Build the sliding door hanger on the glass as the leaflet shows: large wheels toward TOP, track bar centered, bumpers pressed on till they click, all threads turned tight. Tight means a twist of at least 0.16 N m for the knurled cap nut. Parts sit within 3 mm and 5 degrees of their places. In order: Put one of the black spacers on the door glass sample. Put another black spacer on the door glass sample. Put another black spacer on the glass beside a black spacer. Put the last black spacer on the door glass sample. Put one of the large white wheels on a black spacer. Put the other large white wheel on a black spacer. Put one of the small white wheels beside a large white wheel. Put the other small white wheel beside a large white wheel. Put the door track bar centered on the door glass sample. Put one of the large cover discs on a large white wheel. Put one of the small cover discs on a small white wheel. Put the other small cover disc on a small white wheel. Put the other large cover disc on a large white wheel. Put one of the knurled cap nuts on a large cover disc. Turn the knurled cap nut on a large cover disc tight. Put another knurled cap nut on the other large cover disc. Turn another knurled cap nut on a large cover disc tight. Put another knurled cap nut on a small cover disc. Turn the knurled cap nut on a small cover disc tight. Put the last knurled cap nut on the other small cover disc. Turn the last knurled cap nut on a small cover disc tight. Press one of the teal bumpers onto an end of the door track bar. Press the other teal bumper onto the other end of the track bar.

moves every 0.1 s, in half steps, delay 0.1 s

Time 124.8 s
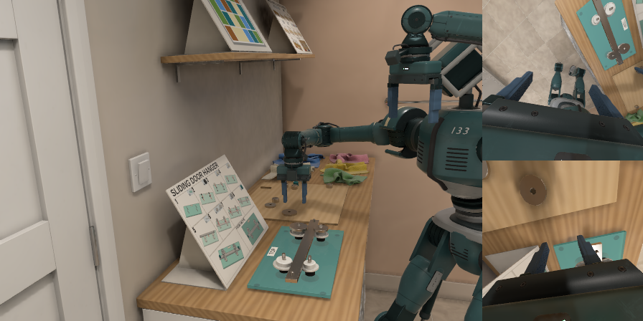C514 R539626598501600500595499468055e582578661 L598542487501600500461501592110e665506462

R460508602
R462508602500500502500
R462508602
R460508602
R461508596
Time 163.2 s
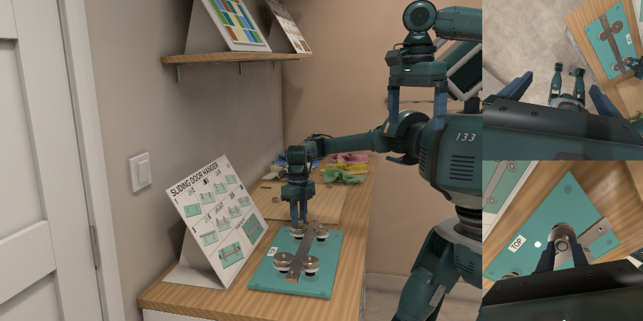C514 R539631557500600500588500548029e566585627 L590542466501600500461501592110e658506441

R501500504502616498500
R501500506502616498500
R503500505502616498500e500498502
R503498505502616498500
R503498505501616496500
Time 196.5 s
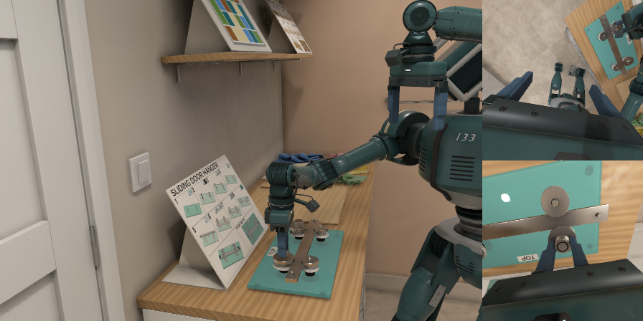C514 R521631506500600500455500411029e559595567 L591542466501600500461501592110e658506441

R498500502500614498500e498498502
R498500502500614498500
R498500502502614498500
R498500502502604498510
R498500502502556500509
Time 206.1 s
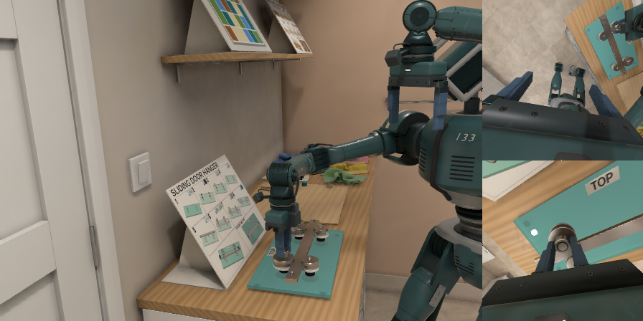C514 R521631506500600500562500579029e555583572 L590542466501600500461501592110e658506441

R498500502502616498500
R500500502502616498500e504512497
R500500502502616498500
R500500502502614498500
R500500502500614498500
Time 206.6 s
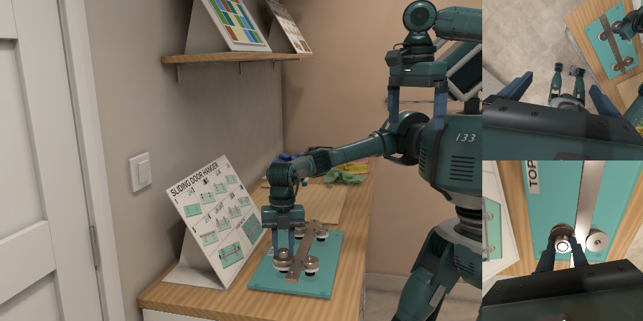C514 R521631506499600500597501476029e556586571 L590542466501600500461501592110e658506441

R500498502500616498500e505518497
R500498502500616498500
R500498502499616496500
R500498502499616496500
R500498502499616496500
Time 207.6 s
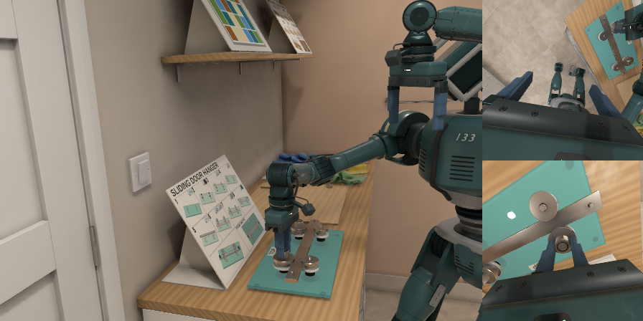C514 R521631506500600500439500421029e558592569 L590542466501600500461501592110e658506441

R500498502500616498500e508518490
R498498502500606498510
R498498502502556498509
R498500502502496500500
R502502498500440500500
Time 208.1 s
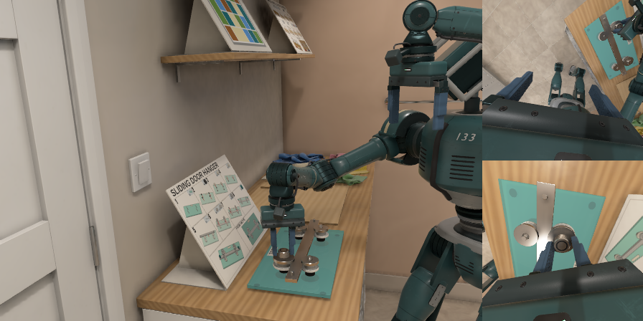C514 R521631506500600500400500496038e559595567 L590542466501600500461501592110e658506441

R502500498498404500500
R500500500500388500500
R500500500500384502500
R500500500500384502500
R502498500498384502500
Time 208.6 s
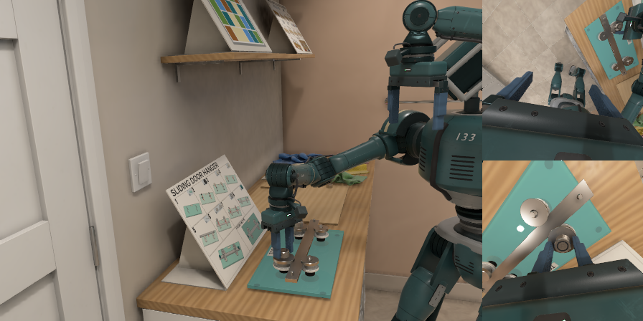C514 R521631506500600501441501419038e558591569 L590542466501600500461501592110e658506441

R500500500498386500500
R500500500500386500500
R500500500500386502500e498496502
R500500500500384502500
R500500500500384500500
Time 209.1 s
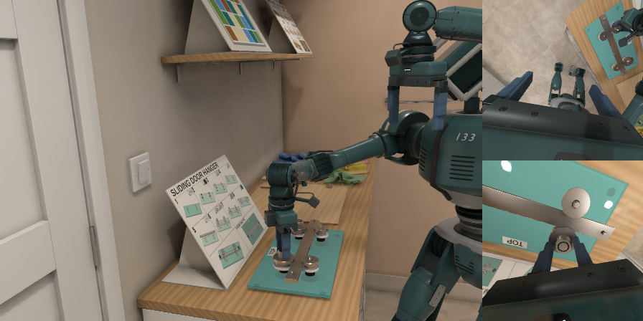C514 R521631506500600501540501408038e557589570 L590542466501600500461501592110e658506441

R500500500498384500500
R500500500498384502500
R500500500500384502500
R500500500500384500500
R500500500500384500500
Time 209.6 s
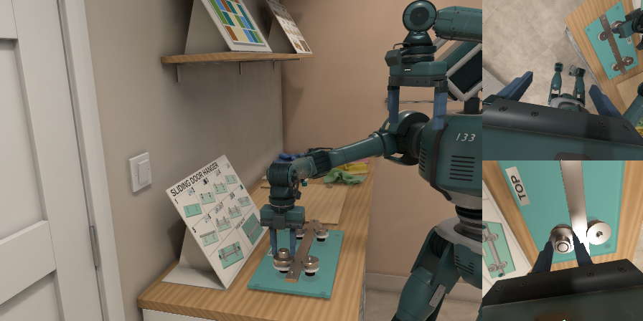C514 R521631506500600501599500489038e556585571 L590542466501600500461501592110e658506441

R500500500498386500500
R500500500498384502500
R500500500500386502500
R500500500500384502500
R500500498500384500500
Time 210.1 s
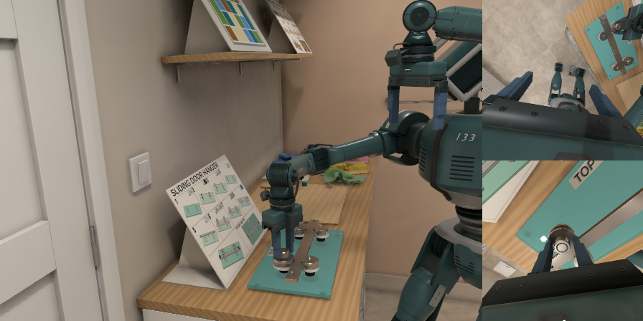C514 R521631506500600500568500573038e555583572 L590542466501600500461501592110e658506441

R500500500500386500500
R500500500500384502500
R502500500500392502500
R500500500500430500500
R500500500
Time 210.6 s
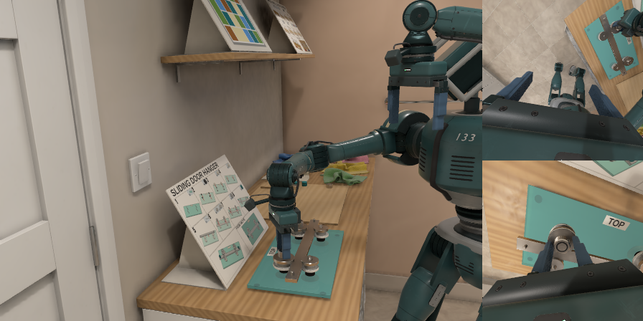C514 R521631506500600501466499594038e555581572 L590542466501600500461501592110e658506441

hold
R500500500500500500500
R500500500
hold
R500500500500502500482
R500500500500514500500e502510500
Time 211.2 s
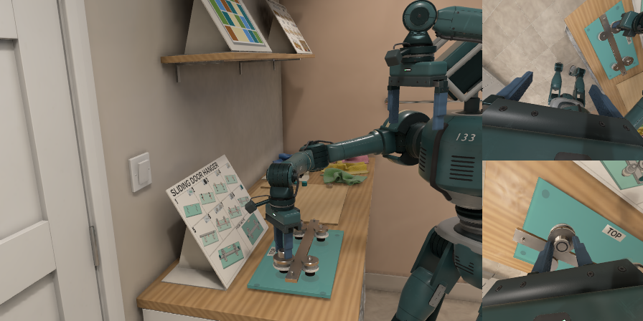C514 R521631506500600501462499592037e555581572 L590542466501600500461501592110e658506441

R500500500500532500500
R500500502500566500500
R500500502500596498500
R500500502500612498500
R498500502500616498500
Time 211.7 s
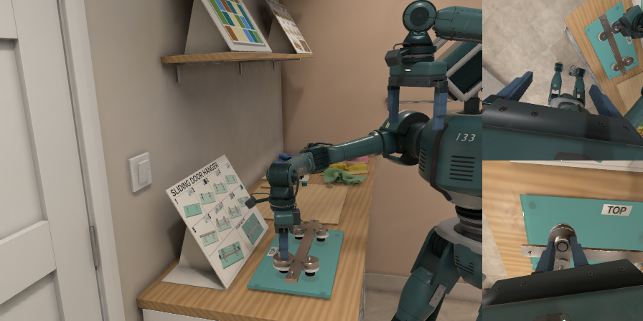C514 R521631506500600500525500597029e555583572 L590542466501600500461501592110e658506441

R498500502502616498500
R498500502502616498500
R498500502502616500500
R498500502502616500500
R500498502502616498500
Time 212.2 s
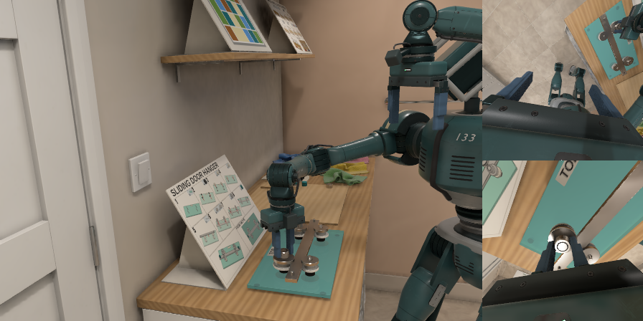C514 R521631506499600500596500528029e556584572 L590542466501600500461501592110e658506441

R500498502500616498500e504516497
R501498504500616498500
R500498502500616498500
R500498502501616496500
R500498502499616496500
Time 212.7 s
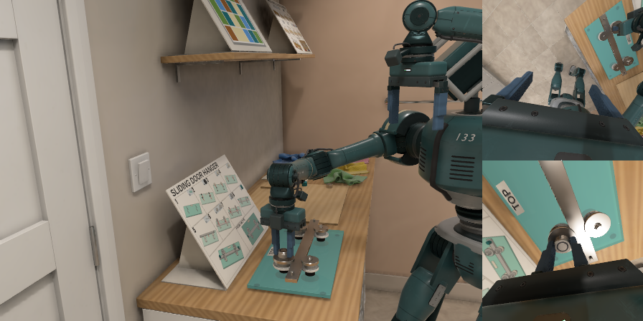C514 R521631506499600500579501438029e556587571 L590542466501600500461501592110e658506441

R500498502500614498500
R500498502500616498500
R500498502500616498500
R500498502500616498500e505516495
R500498502500616498500
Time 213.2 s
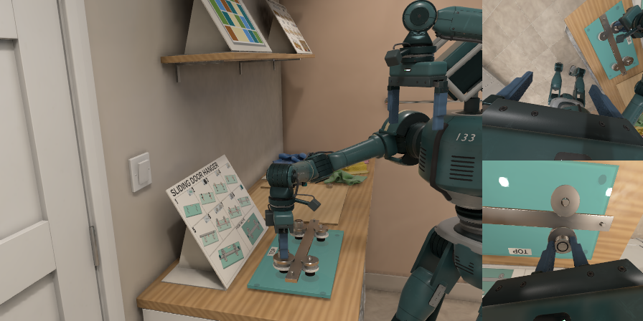C514 R521632506500600501487500401029e557589570 L590542466501600500461501592110e658506441

R500498502500616498500
R500498502500614498500
R500498502500616498500
R500498502502616498500
R498498502502606498510
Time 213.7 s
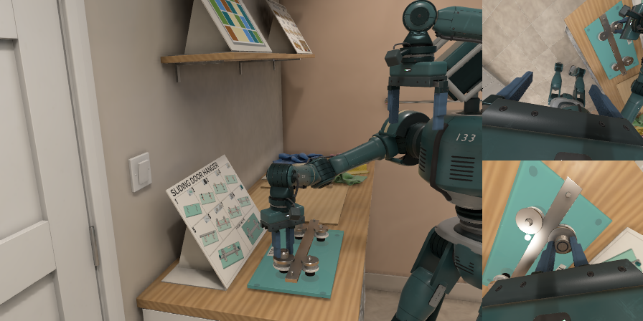C514 R521632506499600500408500462029e558593569 L590542466501600500461501592110e658506441

R498498502500556498509
R500502500500496500500
R502502500500440500500e500500500
R502500500500406500500
R502500500500390500500
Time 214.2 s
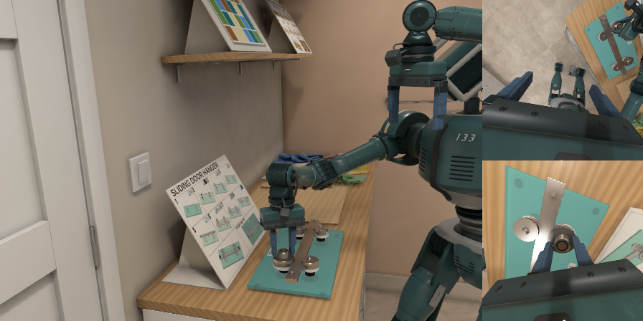C514 R521632506500600500405500470038e559594568 L590542466501600500461501592110e658506441

R500500500500386502500
R500500500500388502500
R500500498498386502500
R500500498498386500500
R500500500500388500500
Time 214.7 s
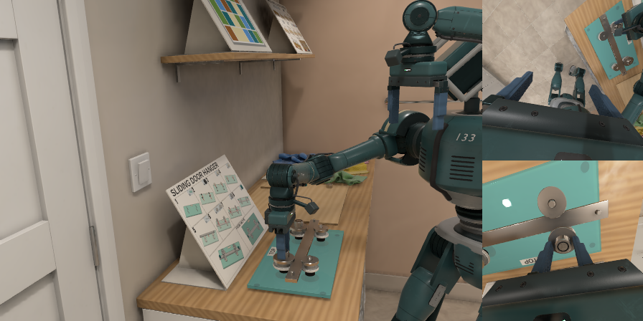C514 R521632506500600500476500403038e557591570 L590542466501600500461501592110e658506441

R500500500500388502500
R500500500500388502500
R500498500498386502500
R500500500498388500500
R500500500500388500500
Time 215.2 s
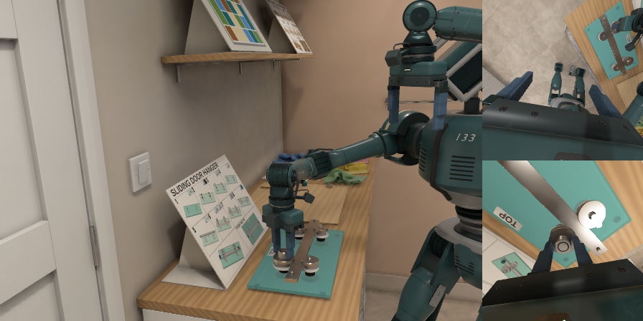C514 R521632506500600500570500429038e556587571 L590542466501600500461501592110e658506441

R500500500500386502500e500498500
R500500500500386502500
R500502500500388500500
R500498500500388500500
R500500500498388500500
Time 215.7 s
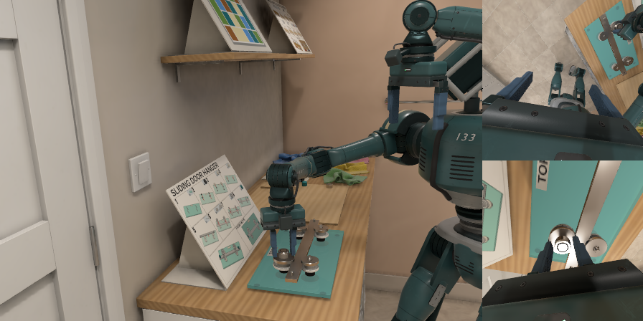C514 R521632506500600501595500532038e556585571 L590542466501600500461501592110e658506441

R500500500498388502500
R500500500500388502500
R500500500500386502500
R500500500500388500500
R500500500500388500500
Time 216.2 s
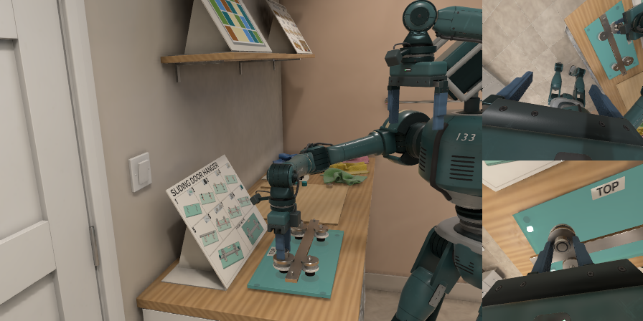C514 R521632506500600500522500597038e555582572 L590542466501600500461501592110e658506441

R500500500500386500500
R500500500500386500500
R500500500500396502482
R500500500500448502500
R502500500500504500500
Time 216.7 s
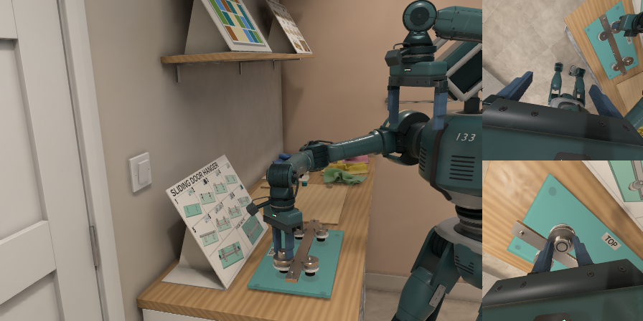C514 R521632506500600501441499581030e555580572 L590542466501600500461501592110e658506441

R500498500500560498500
R500498500500596498500e502510500
R500498500500614498500
R498498502500616500500
R498498502500616500500
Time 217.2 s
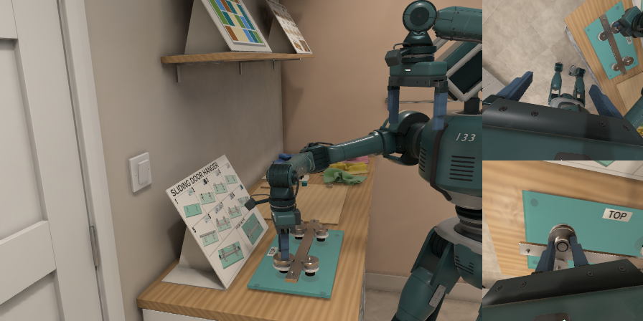C514 R521632506500600501506499600029e555582572 L590542466501600500461501592110e658506441

R498498502500616498500
R498498502500616498500
R498498502500616498500
R498498502502616500500e504512497
R498498502502616498500
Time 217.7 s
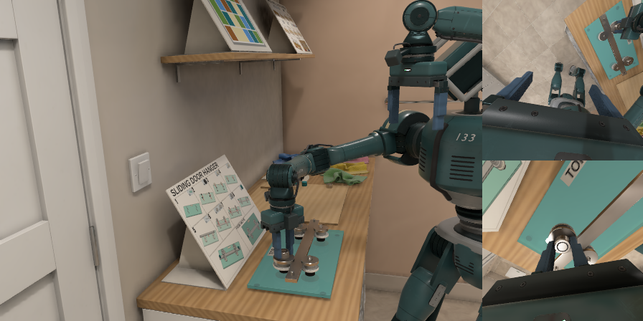C514 R521632505500600500589500545029e555584572 L590542466501600500461501592110e658506441

R499498504502616498500
R501498504502616498500
R501498504502614498500
R501498504502616498500
R501498504500616498500
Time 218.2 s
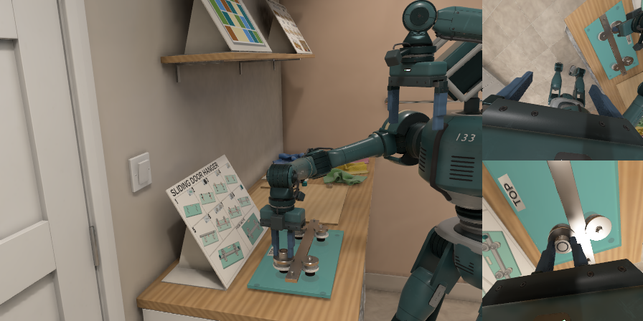C514 R521632506499600500584501446029e556586571 L590542466501600500461501592110e658506441

R500498502500616498500e505516495
R500498502500616498500
R500498502500616498500
R500498502499614496500
R500496502499616496500
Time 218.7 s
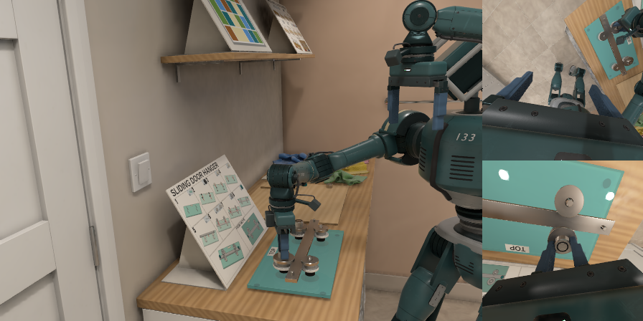C514 R521632506500600501485501401029e557590570 L590542466501600500461501592110e658506441

R500496502500616498500
R500496502500616500500
R500496502500616498500
R500496502500608498500e506516491
R500496502500570498500
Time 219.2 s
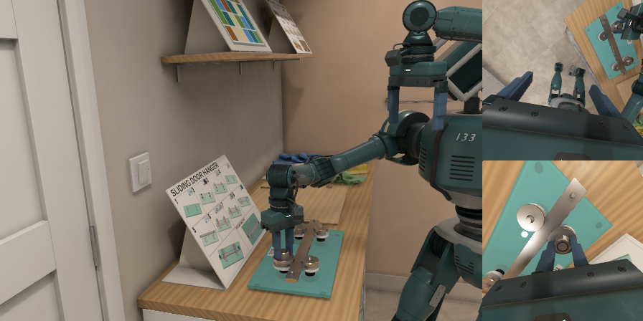C514 R521632506500600500412500453029e558593569 L590542466501600500461501592110e658506441

R500496500500528500500
hold
hold
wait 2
R500498500500488500510
R500498500500470500509
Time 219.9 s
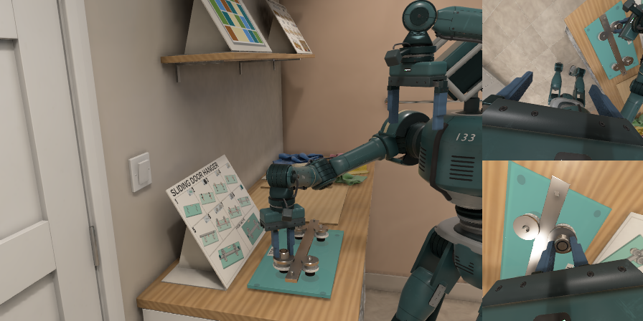C514 R521632506500600500404500472029e559594568 L590542466501600500461501592110e658506441

R500500500500434500500
R500502500500404502500
R500500500500390502500
R502500500500386502500
R500500500500384500500
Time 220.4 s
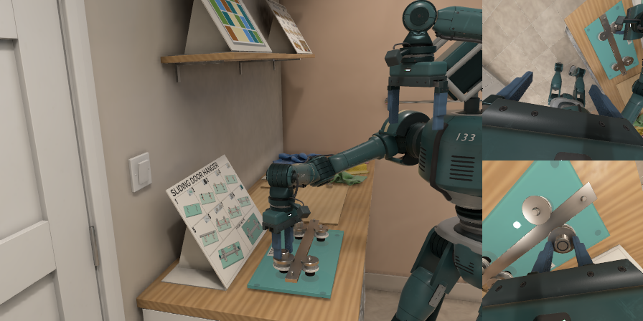C514 R521632506500600501439500420038e558591569 L590542466501600500461501592110e658506441

R500500500500394500482
R500500500500444500500
R500500500500504500500
R500500502500560500500
R500500502500598500500e505518497
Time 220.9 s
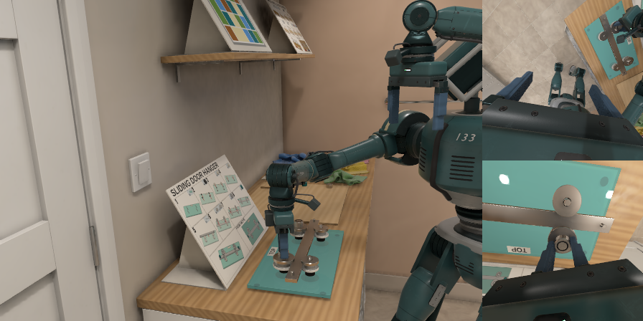C514 R521632506500600501493501400030e557589570 L590542466501600500461501592110e658506441

R500500502500614498500
R498500502500618498500
R498500502500618498500
R498500502502612500500
R500500502502572500500
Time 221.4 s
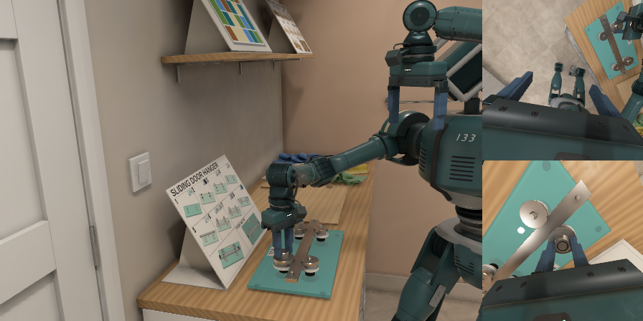C514 R521631506500600500412500452030e558593568 L590542466501600500461501592110e658506441

hold
hold
R500500500500502500500
hold
R500500500500502500511
hold
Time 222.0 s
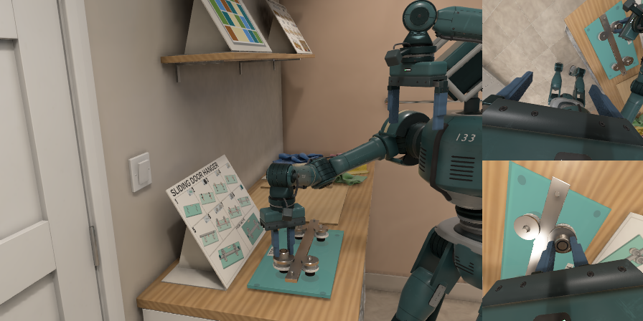C514 R521631506500600501404500472030e559594568 L590542466501600500461501592110e658506441

hold
hold
R500498500
R500484500
R501466504
R506454517e490478520
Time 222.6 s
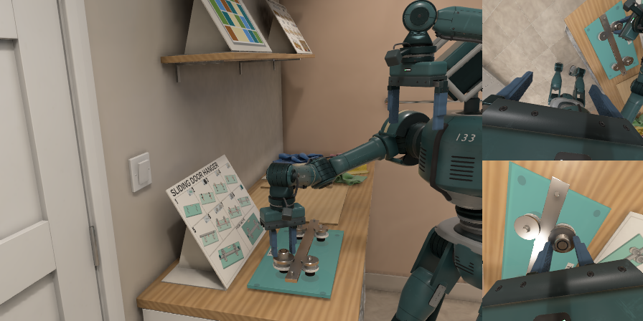C514 R521629506500600501404500473040e558592568 L590542466501600500461501592110e658506441

R514456536500498500500e483474546
R524472564500494500500e481478584
R531490588500490500500e483476612
R536502601500484498500e492474626
R538506604500480498500e502470624
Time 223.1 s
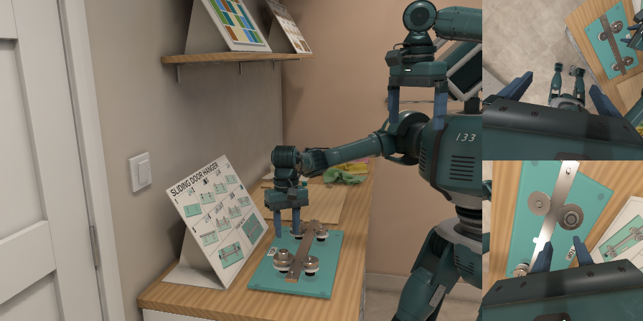C514 R527622521499600500405499468040e555586591 L590542466501600500461501592110e658506441

R540506604502476498500e513478618
R540506604502470498500e523492612
R538504604502466498500e533498608
R538504604500462500500e540494604
R538504604500458500500
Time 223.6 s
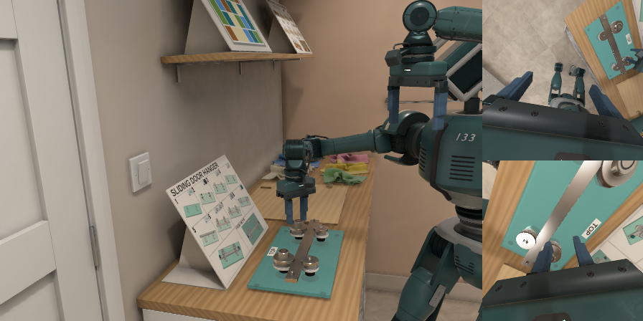C514 R537623548500600500416500445040e562582620 L590542466501600500461501592110e658506441

R538504602500456500500
R536504605502454500500
R536504605502452500500
R538504602502450500500
R538504602500448500500
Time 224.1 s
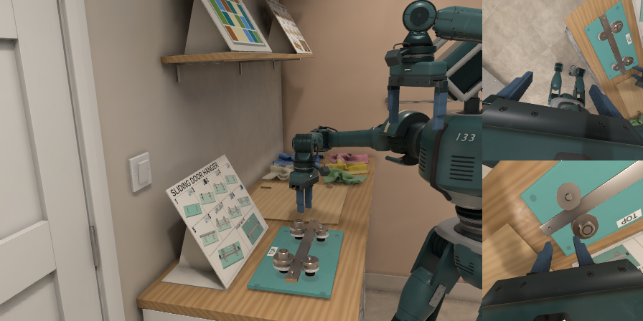C514 R548624575499600500446500416040e580577645 L590542466501600500461501592110e658506441

R536504603500446500500
R536504603502444500500
R536504603502442500500
R537504600500444500500
R536504603500444500500
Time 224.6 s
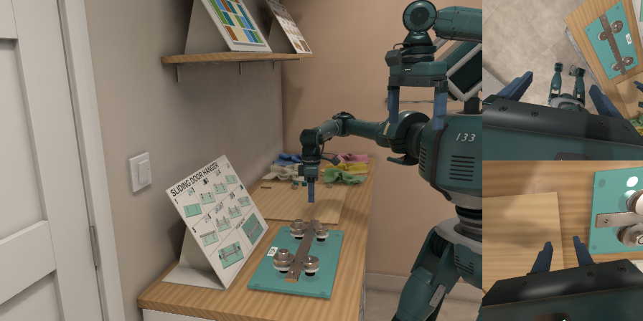C514 R557625599500600500487500401040e602567658 L590542466501600500461501592110e658506441

R536504603502444500500
R536504603502444500500
R536504603500444500500e603468503
R536504603500446500500e593478497
R536504603500446502500e584482491
